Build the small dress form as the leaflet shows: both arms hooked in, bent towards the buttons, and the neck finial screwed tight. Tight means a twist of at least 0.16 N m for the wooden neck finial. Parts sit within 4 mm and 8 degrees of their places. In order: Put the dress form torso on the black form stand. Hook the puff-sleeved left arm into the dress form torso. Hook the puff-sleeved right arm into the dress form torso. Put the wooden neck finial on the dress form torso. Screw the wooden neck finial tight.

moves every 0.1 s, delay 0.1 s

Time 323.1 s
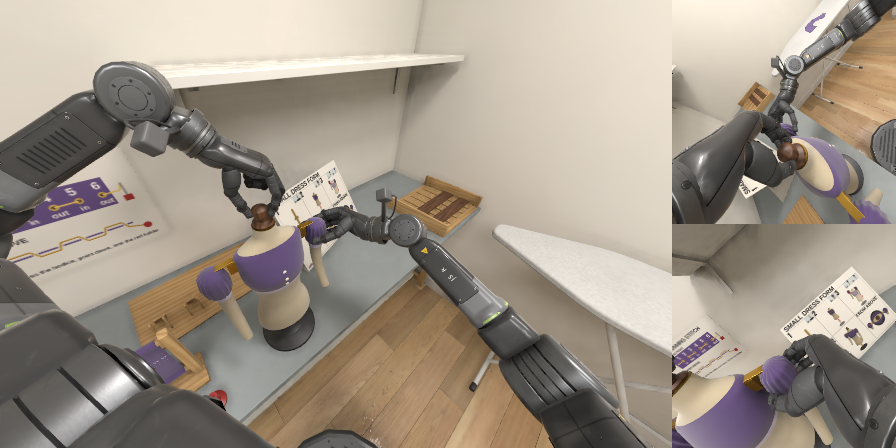C539 R485594360408534481481502598049t515514624i521578626m504578625r488573622l472574609e576596280 L462563340500600500406500467023t515472624i524434625m507435624r490458557l478458551e378548299

L502498499500524500500
L502498499500524500500e506489507
L501499499500524500500
L501499498500523500500
L501498498500524500500
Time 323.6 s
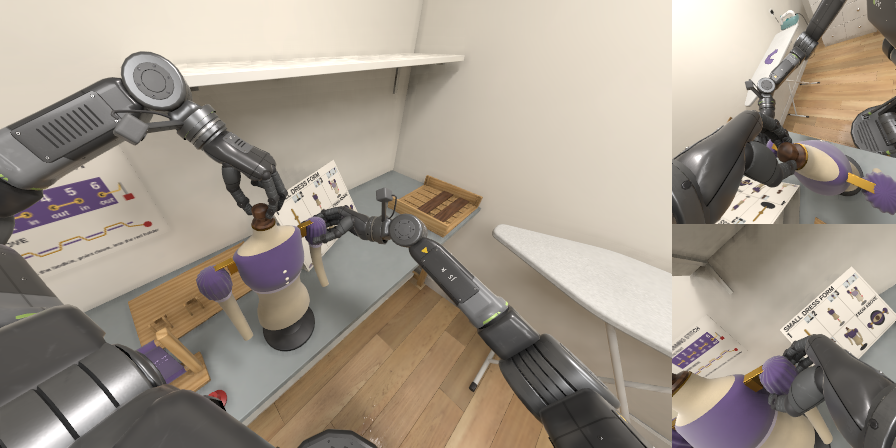C539 R485594360408534481481502598049t514514624i521578626m504578625r488573622l472574609e576596280 L462563340500600500400500509023t516472624i524434625m507435624r490458556l478458551e381542301

L502498498500524500500
L502498499500524500500
Rt502517498m500495499 L501498498500524500500
L501498498500524500500
L501498498501524500500
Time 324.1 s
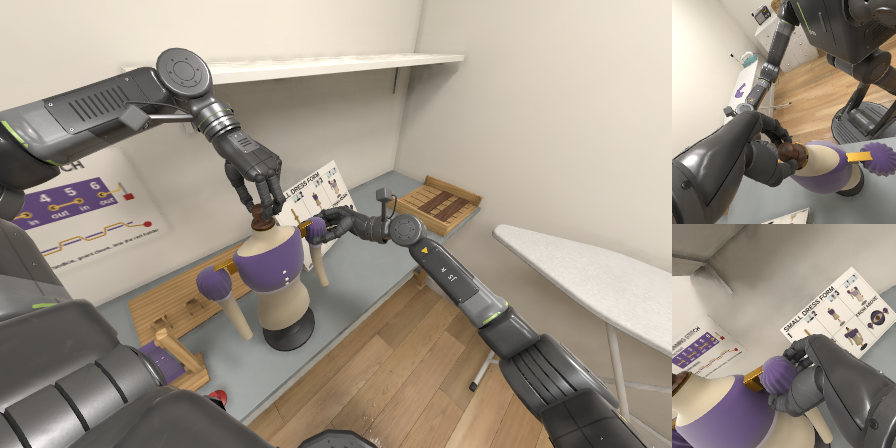C539 R485594360408534481481502598049t514514624i521578626m504578625r488573622l472574609e576596280 L462563340500600500413500550023t518472624i524434626m507435624r490458556l478458551e386533306

L501498498501524500500
L501498497500524501500
L501498497500524501500t497465486m499512495r500499500
L501498497500523500500
L501498498500518500500t493465485
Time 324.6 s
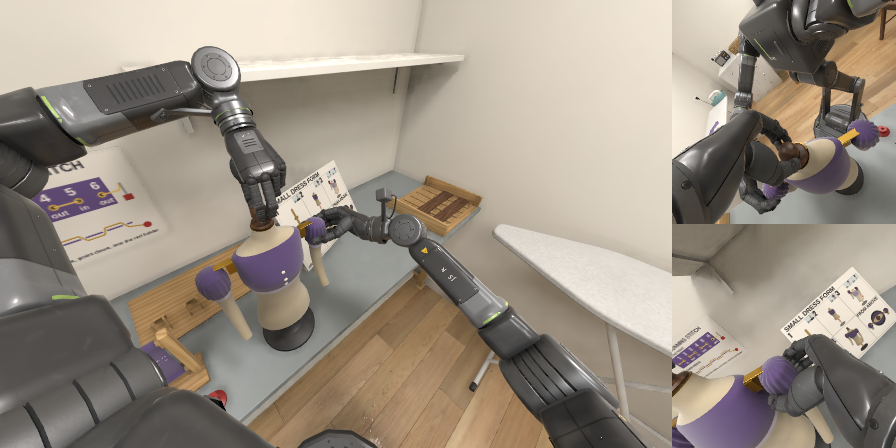C539 R485594359408534481481502598049t514514624i521578626m504577625r488573622l472574609e576596280 L462563340500600501441499581022t522473624i523434626m506437624r490457556l478458551e394527312

L501499498500513500500
L501499498500510500500
Rt503517497 L501498498500508500500t491466485i498521493
L501498498500508501500
L501499498500498500500t490466485
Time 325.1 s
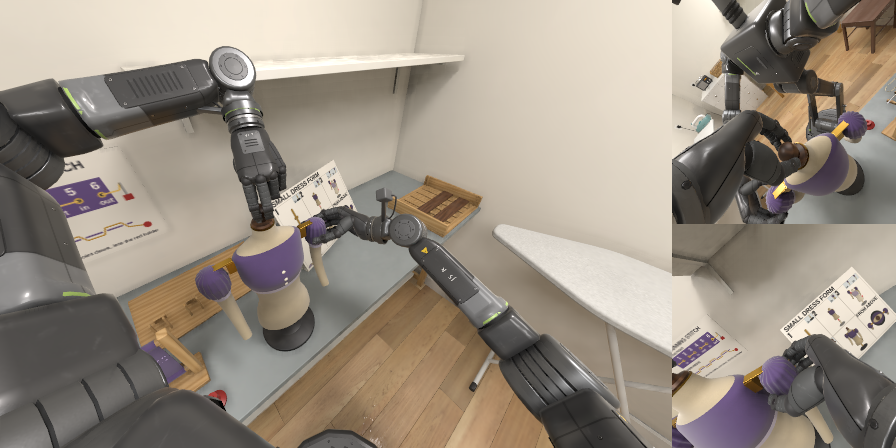C539 R485594360408534481481502598049t515514624i521578626m504577625r488573622l472574609e576596280 L462563340500600500459500591022t523472624i524434626m505437624r490457556l478458551e398524315

hold
R500498498 L500499498t489466485i497520493m501511495
hold
hold
Lt489466485
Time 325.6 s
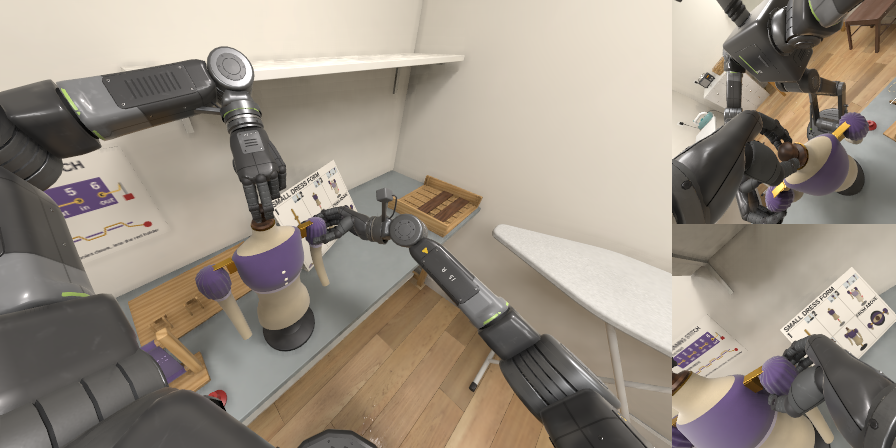C539 R485594360408534481481502598049t515514624i521578626m504577625r488573622l472574609e576596280 L462563340500600500455500589022t521472624i524434626m505437624r490457556l478458551e398525314

R500499499 Lt493469487i497518494m500511495
Rt504517498 Lt495486496i499508498m500505498
Lt500501500i500499500m500499500
hold
Lt499501500i500498500m500498500
Lt499501500i500498500m500498500
Lt499503500i500496500m500496500
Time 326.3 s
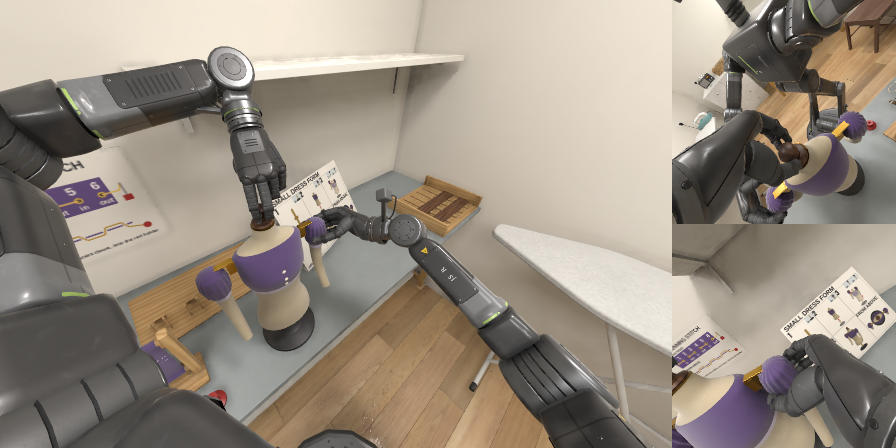C539 R485594360408534481481502598049t516514624i521578626m504577625r488572622l472574609e576596280 L462563340500600500456500590027t522475624i524432626m505435624r490457556l478458551e398525315

Lt496509500i500492500m501490501r500502503l500501504
Lt494510500i499492500m501490501r500501503l500501503
Rt501517498 Lt495506500r500502506l501502505
Ll500500503
Lr500500502l500500503
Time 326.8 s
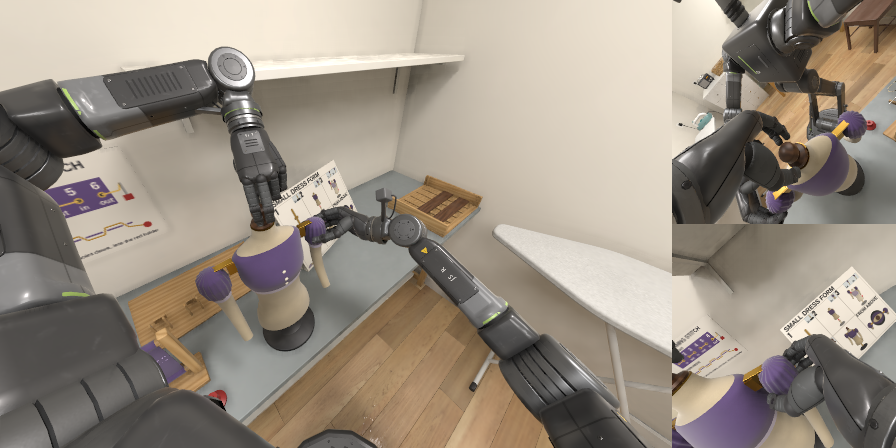C539 R485594360408534481481502598049t517514624i521578626m504577625r488572622l472574609e576596280 L462563340500600500456500590046t517484624i524423626m506424625r490459560l478460554e398525315

Lt499499500m500499500r500500502l500500503
L501494498r500500502l500500502
L501486498
L500475495502500500500r500500502l501500501
Rt500517498 L499466490504500499500
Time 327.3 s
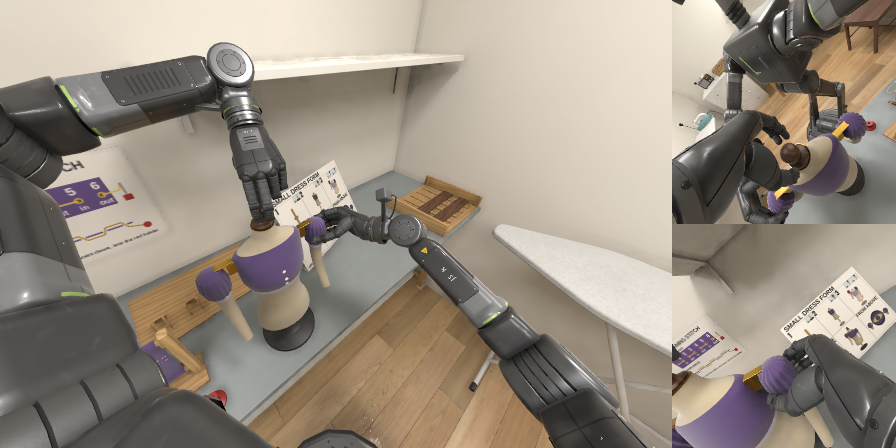C539 R485594360408534481481502598049t516514624i521578626m504577625r488572622l472574609e576596280 L462561340500600500456500590046t515484624i524422626m506423625r490459564l478460558e399524314

R501498498501500501500 L498465480509500499500
R501499499502500501500 L496470470514500498500r500501501l500501501
L495477465515500498500
R501499499 L495482467515500497500
R501499499500500501500 L497488475511500498500
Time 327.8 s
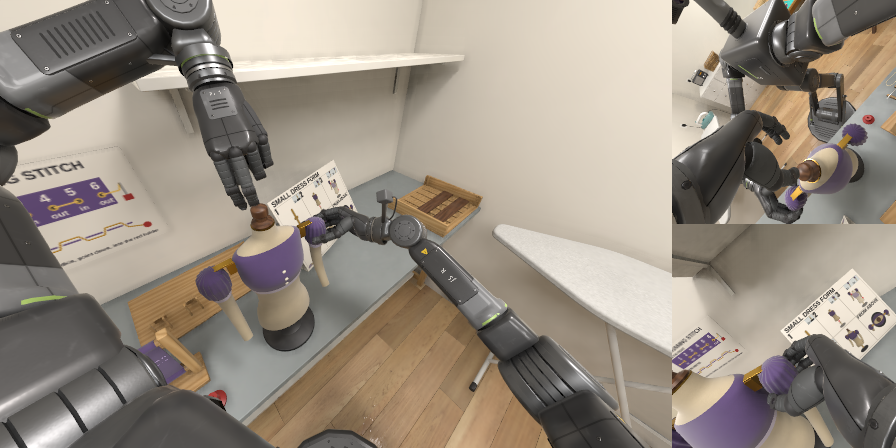C539 R485594360408534482481501598049t516514624i521578626m504577625r488572622l472574609e576597280 L460546330503598518456485588046t515484624i524422626m506423625r490460566l478461560e393521307

L498492483507500499500
L500495490504500499500
L501497495
L501498497
R501499499
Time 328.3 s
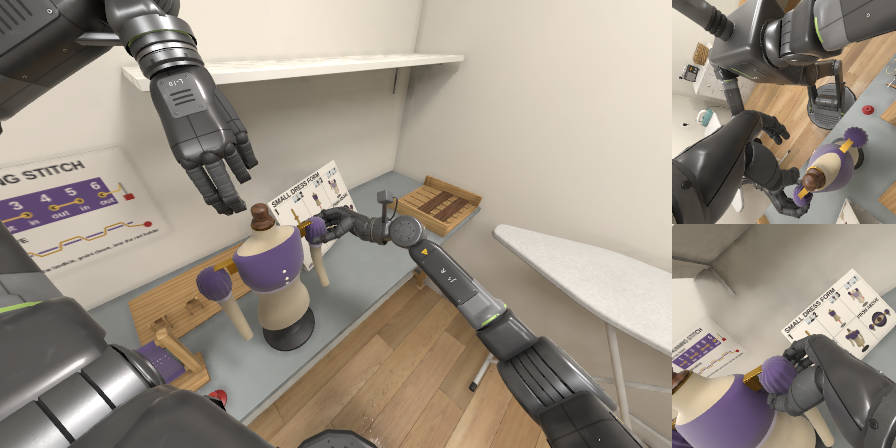C539 R485594360407533482481500598049t516514624i521578626m504577625r488572622l472574609e576597280 L459542323506595531455475586046t515484624i524422626m506423625r490460566l478461560e388523302

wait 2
Rt500511499i500494499m500497500r500499500
Rt500503500i500498500m500499500r500499500
Rt500499500i500501500m500501500r500501500l500501500
Rt500499500i500502500m500502500r500502500l500502500
Rt500499500i500502500m500502500r500503500l500503500
Rt500498500i500503500m500503500r500503500l500503500
Rt500494500i500506500m500507500r500509500l500509500
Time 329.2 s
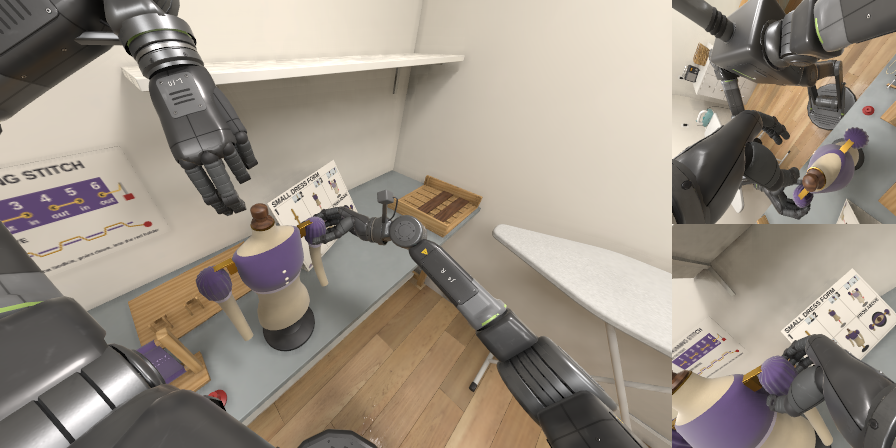C539 R485594360407533482481500598054t516512625i521581626m504580625r488575622l472576609e576597280 L459542323506595530455475586046t515484624i524422626m506423625r490460566l478461560e388523302

Rt500490500i500510500m500511500r500515500l500516499
Rr500515500
Rt499496500
hold
Rm500501500
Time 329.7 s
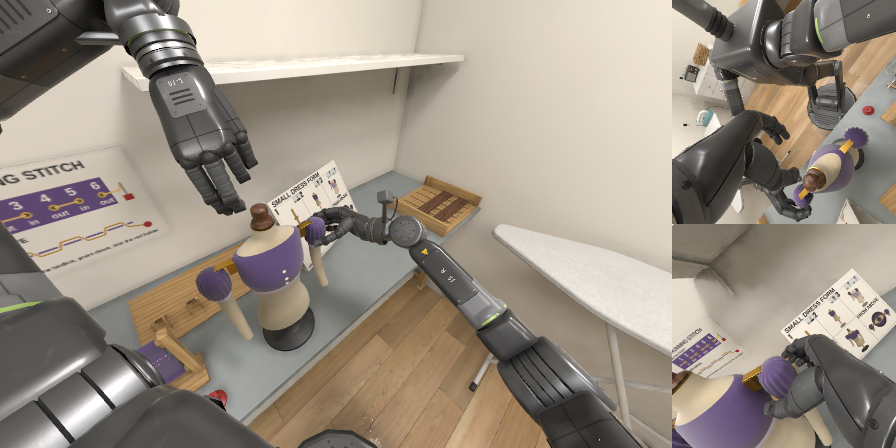C539 R486594360407533482481500598074t515502625i521591626m504591625r488592622l472593608e576597280 L459542323506595530455475586046t515484624i524422626m506423625r490460566l478461560e388523302

R503498499
R510495500
R521490503
R533483505
R540475506
R540468506
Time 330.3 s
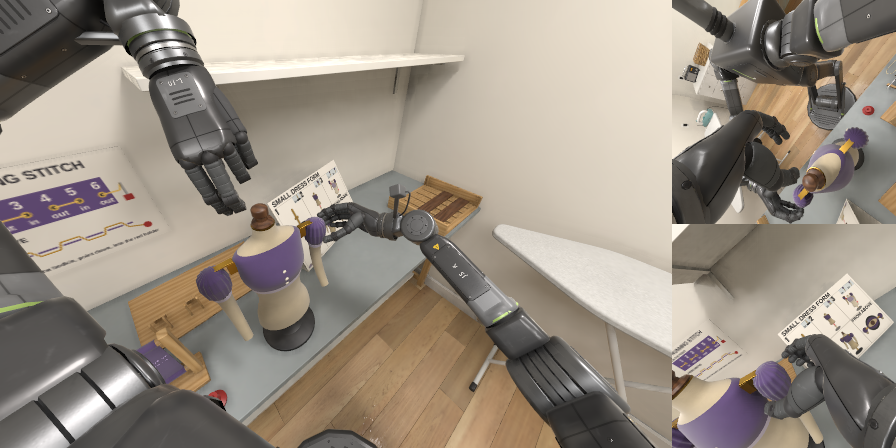C539 R493590361407533482481501598074t515502625i521591626m504591625r488592622l472593608e580595279 L459542323506595530455475586046t515484624i524422626m506423625r490460566l478461560e388523302

R534465506
R523472503
R513481501
R507490500
hold
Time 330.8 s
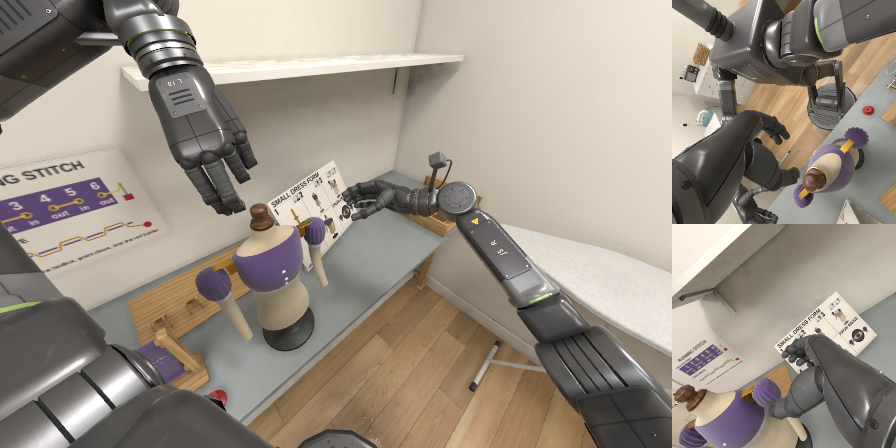C539 R508577364407533482481501598074t515502625i521591626m504591625r488592622l472593608e586587280 L459542323506595530455475586046t515484624i524422626m506423625r490460566l478461560e388523302

hold
hold
hold
hold
R500498498
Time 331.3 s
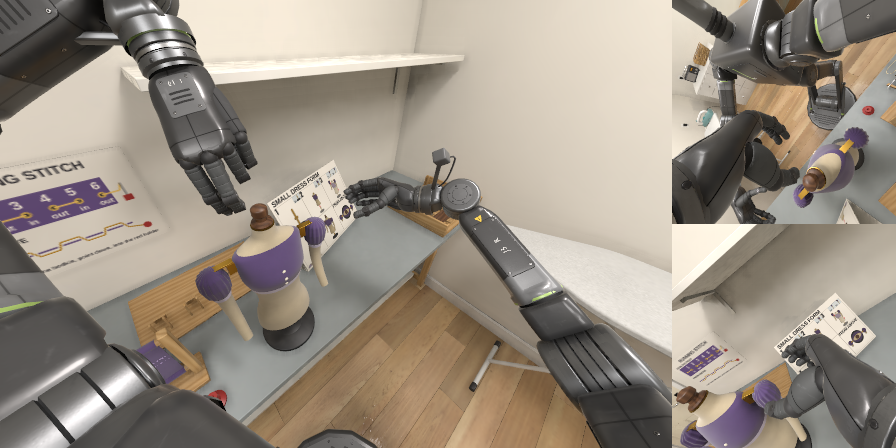C539 R509576365407533482481501598074t515502625i521591626m504591625r488592622l472593608e586587280 L459542323506595530455475586046t515484624i524422626m506423625r490460566l478461560e388523302

hold
hold
hold
hold
hold
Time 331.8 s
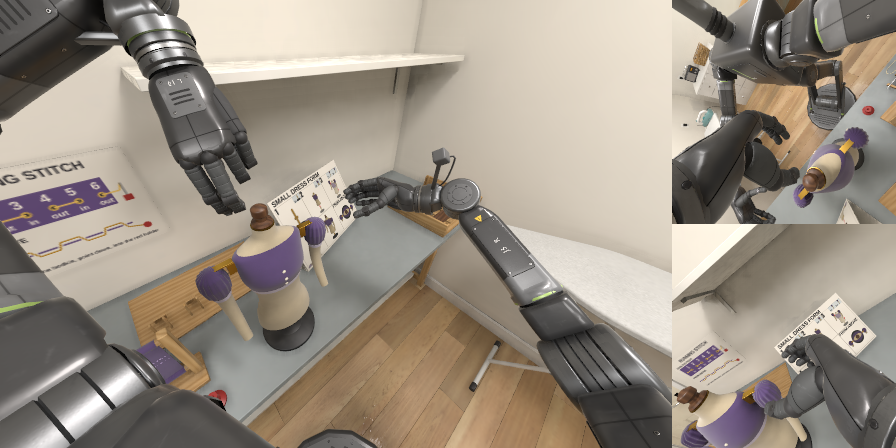C539 R508576364407533482481501598074t515502625i521591626m504591625r488592622l472593608e586587281 L459542323506595530455475586046t515484624i524422626m506423625r490460566l478461560e388523302

done
